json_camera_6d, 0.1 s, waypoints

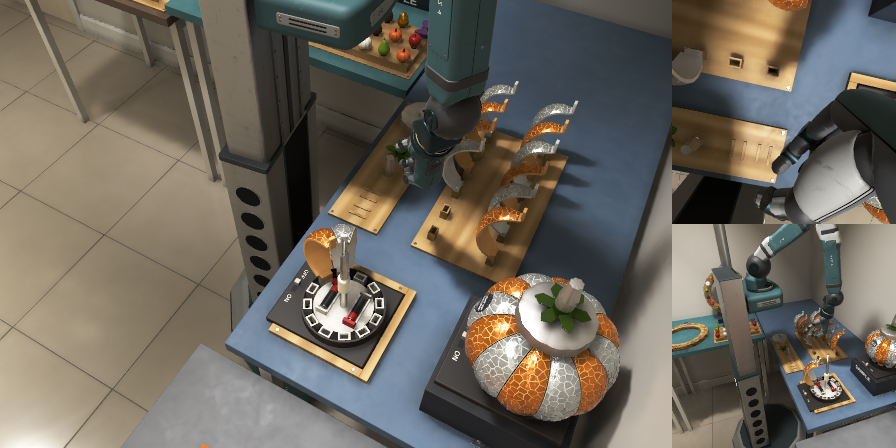R 119 -120 1047, -41 -28 87, 26 87 41, 7, tips 15 31 124, 15 62 125, 6 44 74. Base. Camera 978, 0 -61 -79
{"arm": {"position": [0.119, -0.120, 1.047], "rotation": [0.873, -0.396, 0.286, 0.261, 0.874, 0.411], "gripper": 0.007, "thumb": [0.015, 0.031, 0.124], "index": [0.015, 0.062, 0.125], "middle": [0.006, 0.044, 0.074]}, "base": [0.000, 0.000, 0.000]}

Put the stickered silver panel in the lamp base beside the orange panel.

{"arm": {"position": [0.149, -0.136, 1.059], "rotation": [0.258, -0.887, 0.383, 0.579, 0.459, 0.674], "gripper": 0.007, "thumb": [0.015, 0.030, 0.124], "index": [0.015, 0.063, 0.125], "middle": [0.006, 0.044, 0.074]}, "base": [0.000, 0.000, 0.000]}
